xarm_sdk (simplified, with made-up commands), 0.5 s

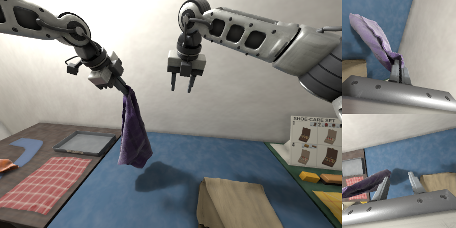R 556 -57 1268, 39 7 -92, -8 -99 -11, 50. L 562 156 1260, 53 -27 -81, 82 -10 57, 3. Base. Head -2 28. Camera 131 -3 1383, 88 -3 -47, -4 -100 0
right.set_servo_cartesian([555.9, -56.7, 1267.7, -173.4, -22.7, -7.0])
right.set_gripper_position(387)
left.set_servo_cartesian([562.4, 155.7, 1260.5, 144.7, 9.2, 76.2])
left.set_gripper_position(23)
base.move(0.0, 0.0, 0.0)
head.move(-2.0, 28.0)

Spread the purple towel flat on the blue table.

right.set_servo_cartesian([522.3, -80.4, 1272.8, -164.9, -25.8, -1.8])
left.set_servo_cartesian([562.2, 154.3, 1260.6, 144.7, 9.2, 76.1])
left.set_gripper_position(2)
